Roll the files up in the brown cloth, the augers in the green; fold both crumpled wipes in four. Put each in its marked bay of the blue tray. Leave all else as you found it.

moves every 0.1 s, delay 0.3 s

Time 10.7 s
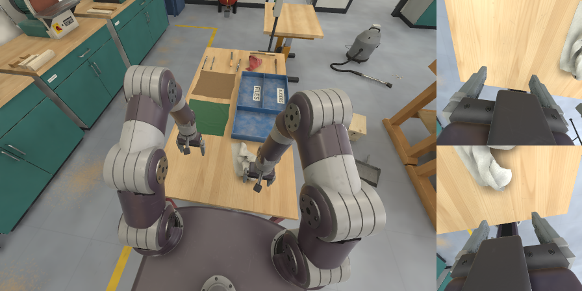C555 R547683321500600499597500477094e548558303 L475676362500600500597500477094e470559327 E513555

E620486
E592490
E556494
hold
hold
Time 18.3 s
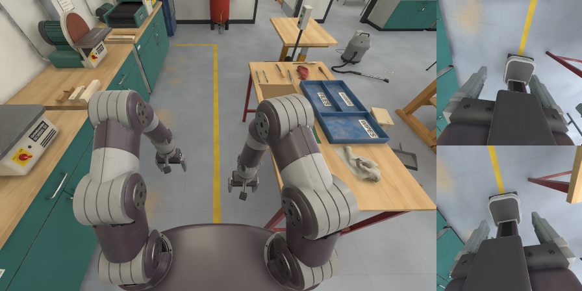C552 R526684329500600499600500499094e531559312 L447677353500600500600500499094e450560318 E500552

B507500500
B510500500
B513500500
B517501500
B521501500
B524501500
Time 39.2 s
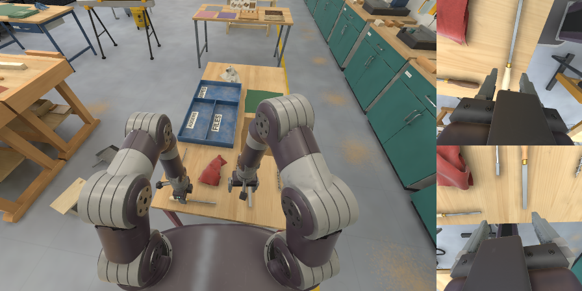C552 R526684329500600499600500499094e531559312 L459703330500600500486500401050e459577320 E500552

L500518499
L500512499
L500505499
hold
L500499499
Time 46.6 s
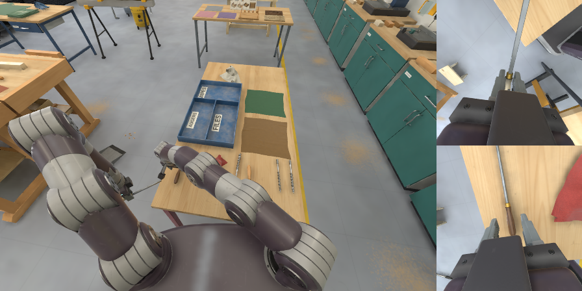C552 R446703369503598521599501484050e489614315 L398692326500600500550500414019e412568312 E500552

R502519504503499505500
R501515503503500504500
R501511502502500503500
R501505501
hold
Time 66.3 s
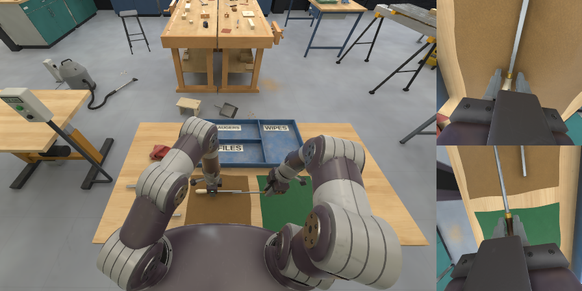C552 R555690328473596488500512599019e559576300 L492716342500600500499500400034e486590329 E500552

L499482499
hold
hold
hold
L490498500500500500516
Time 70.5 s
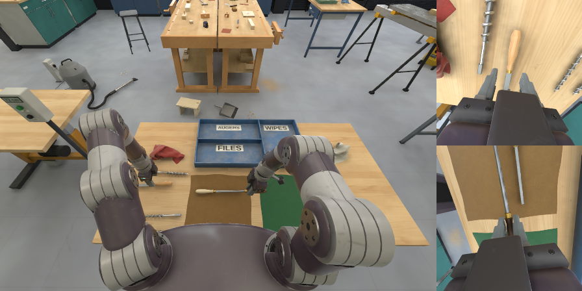C552 R534697333475596488500513599019e548582306 L415706352500600500506500400050e425583330 E500552

R477516503 L501510498
R488517500 L501511498
R493517499 L501511499
R493517499 L501511499
R494514499 L501509499
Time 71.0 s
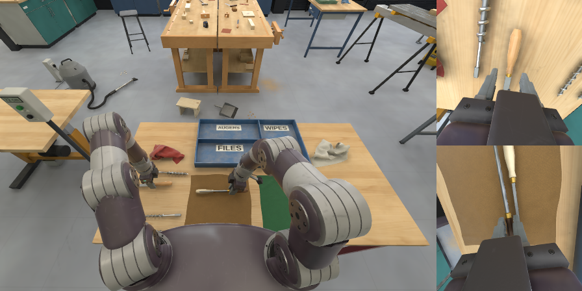C552 R516705336474596488500513599019e537590310 L415711352500600500506500400050e424587331 E500552

R496509499 L500506500
R498504499 L500503499
R500502498
hold
L501499500
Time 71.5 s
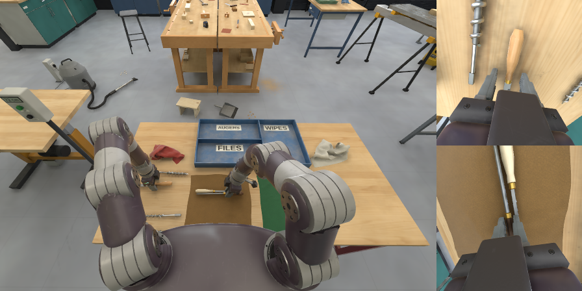C552 R512713337474596488500512599019e534597312 L415717352500600500505500400050e424593332 E500552

hold
hold
hold
R501502498499500501511 L501499499500500500460
L500499500500500500460
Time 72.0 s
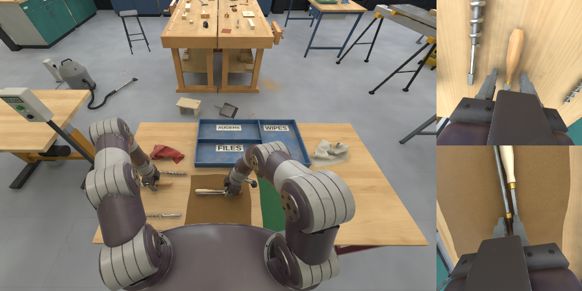C552 R511713337474596489500512599019e534597313 L415717352500600500506500400050e424593333 E500552

R501503498 L500499500500500500460
L501499499500500500479
L501499499
hold
hold
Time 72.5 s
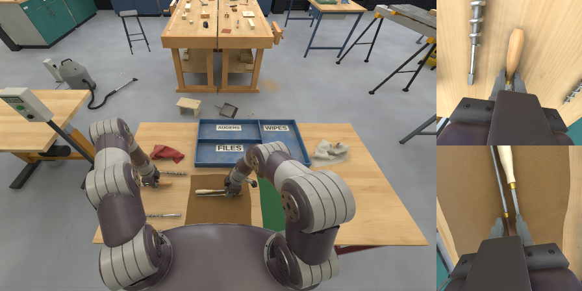C552 R511713337473596489500512599029e535597313 L415717352500600500505500400019e424593333 E500552

hold
R502494498 L501490500
R504485498 L501480500
R507473498500500500500 L501469499
R512467497500500499500 L502465497
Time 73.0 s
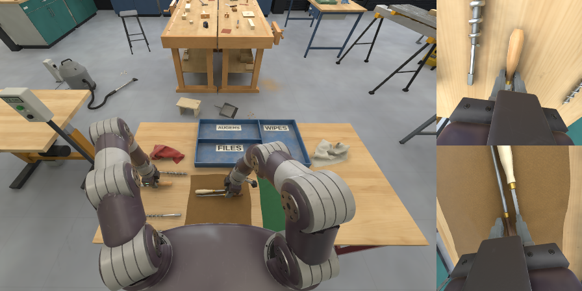C552 R512713337473596489500512599030e535597313 L415717352500600500505500400019e424593333 E500552

R525474495502500495500 L506475494
R537486492503500492500 L511489492
R542492492504500490500 L513495492500501500500
R544493492504500489500 L514496492
R544493491505500489500 L513496492
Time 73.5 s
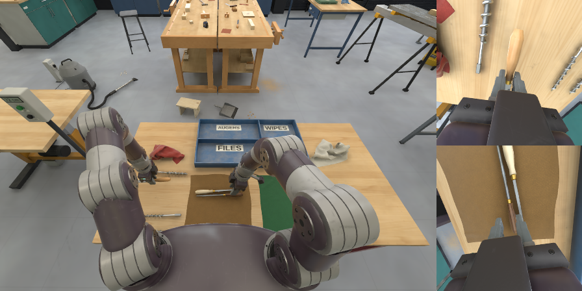C552 R517701336476597490500510599030e538585308 L416704351500600500506500400019e426581329 E500552

R542493491505500490500 L513496491
R534494492503500491500 L510496492500501500500
R525495494502500493500 L507497494
R514497497
hold
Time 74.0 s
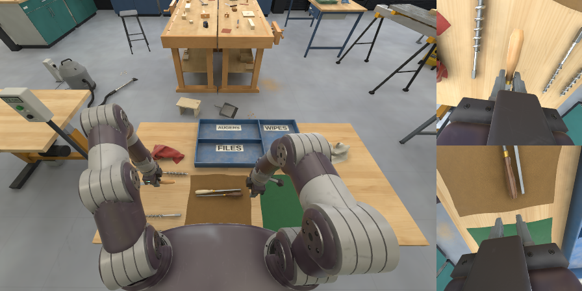C552 R542697331495600499502501600030e545577303 L423702347500600500504500400019e430577328 E500552

hold
L501499499
L503499498
L511500497
L521500495500501500500
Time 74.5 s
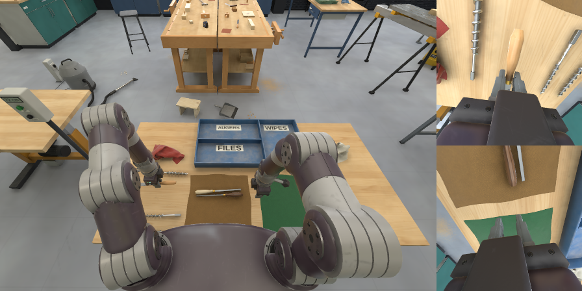C552 R546696330500600500502500600030e547575302 L424701346500600500504500400019e431577328 E500552

R501500499 L534500492
L544501489500502500500
L549502488
L549502488500502499500
L549502487
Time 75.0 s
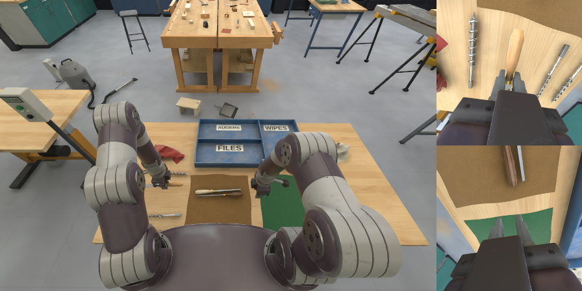C552 R547696330500600500502500600030e547575303 L433702344500600500503500400019e438576329 E500552

L549502487500502500500
L548502489500502500500
L549501490500502500500
Re500500499 L549501490e544502491
L549501490500502499500e543503487
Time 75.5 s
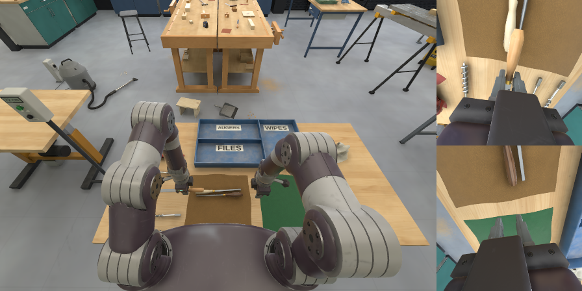C552 R546696330500600500502500600030e546575303 L462704337500600500499500400019e459577330 E500552

L550500491500502499500
L549501491500502499500
L545504494
L541508497
L537511499
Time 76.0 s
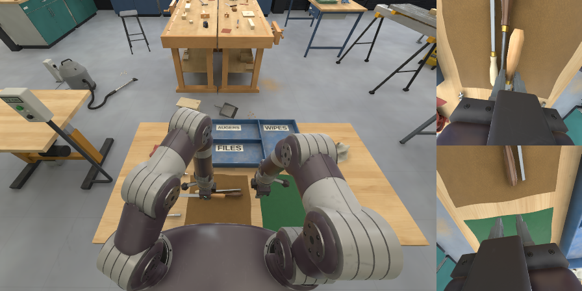C552 R546696330500600500502500600030e546576302 L488705331500600500496500400019e483578324 E500552

L533512500
L520514499
L507514499
L501512500
L499508500
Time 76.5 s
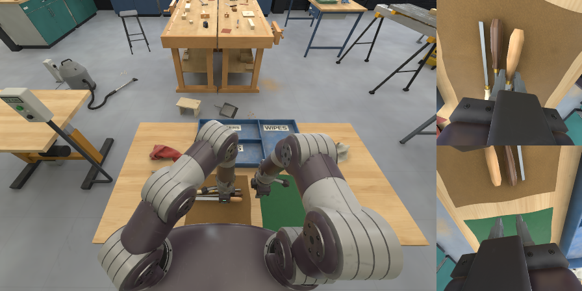C552 R546696330500600500502500600030e546576302 L507711329500600500495500400019e498585319 E500552

R499499499 L499504499
hold
hold
hold
hold
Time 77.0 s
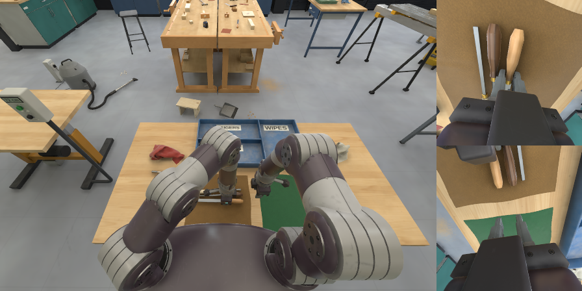C552 R546696330500600500502500600030e546576302 L508716329500600500495500400019e501590319 E500552

hold
L499499500
hold
hold
L499499499
hold
L499499499500500500510
L499499499500500500508
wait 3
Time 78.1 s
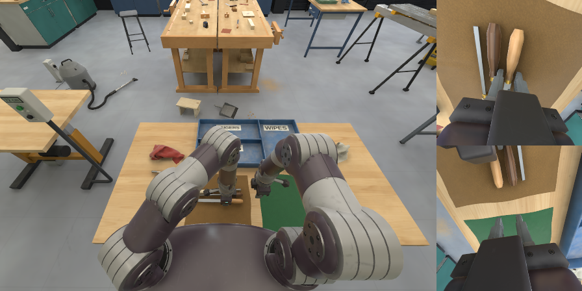C552 R546696330500600500502500600030e546576302 L508716329500600500495500400028e501590319 E500552

hold
hold
L499491499
L498482500
R495500501 L494476502
R490501505 L488475505
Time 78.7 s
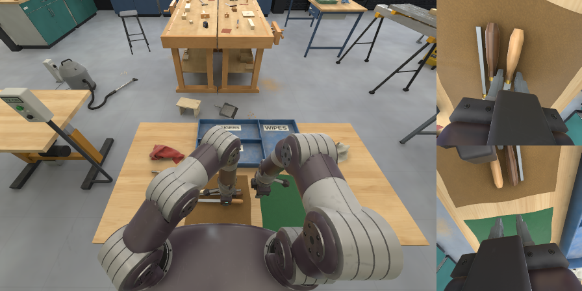C552 R546696330500600500502500600030e546576302 L508716329500600500495500400027e501590319 E500552

R482503511 L479481511500499500500
R474504515 L470489517
R470505517 L466493520500499500500
R470505517 L466494519
R471504517 L466494519500498501500
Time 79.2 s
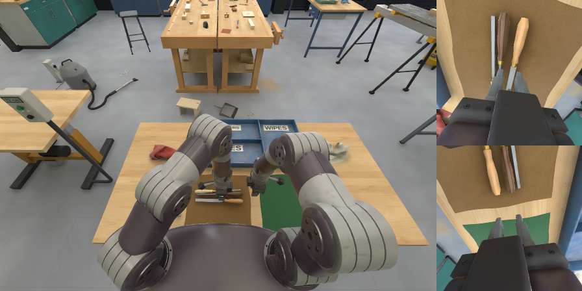C552 R541698334500600500502500600030e543577304 L501705334500600501496501400027e494580320 E500552

R472504516 L467494518
R477504513 L473495515
R483503510 L481496511500499500500
L490498505
R498499501 L497499501
